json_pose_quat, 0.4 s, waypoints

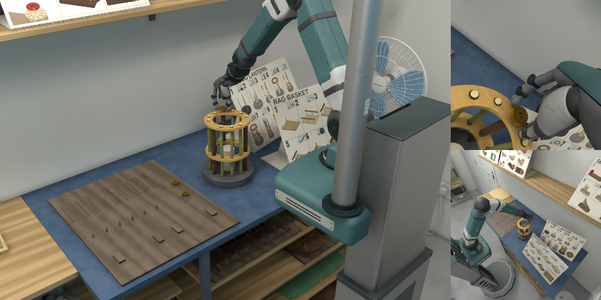R 636 -66 1099, 0 0 -100, 99 -14 0, 6, tips -1 32 124, 31 62 125, 7 44 70. Base. Camera -541 906 1764, 67 -56 -48, -65 -76 -2
{"arm": {"position": [0.636, -0.066, 1.099], "rotation": [0.000, -0.754, -0.657, 0.002], "gripper": 0.006, "thumb": [-0.001, 0.032, 0.124], "index": [0.031, 0.062, 0.125], "middle": [0.007, 0.044, 0.070]}, "base": [0.000, 0.000, 0.000]}

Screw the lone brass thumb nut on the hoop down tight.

{"arm": {"gripper": 0.000, "thumb": [0.011, 0.043, 0.124], "index": [0.024, 0.051, 0.122], "middle": [0.007, 0.044, 0.069]}}
